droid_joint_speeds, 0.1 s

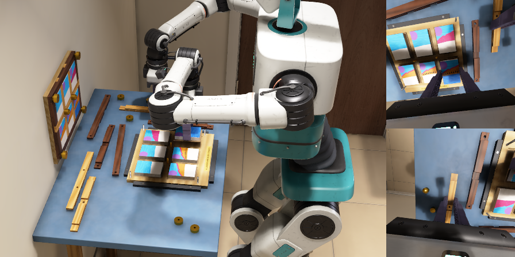R joints 75 49 -90 101 -102 81 -125, 452 -238 22, 0 0 -100, 3 100 0, 19. L joints 81 -1 -95 96 -99 87 97, 333 -77 56, -2 2 -100, 0 -100 -2, 54. Torso joints 308. Base. Camera 174 1424 1207, 8 -79 -60, -99 -11 1

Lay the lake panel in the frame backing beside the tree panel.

[0.00, 0.00, 0.00, 0.00, 0.00, -0.01, -0.01, 0.93, -0.07, -0.10, -0.10, -0.18, -0.02, 0.00, -0.06, 0.66, 0.000, 0.000, 0.000, 0.00]
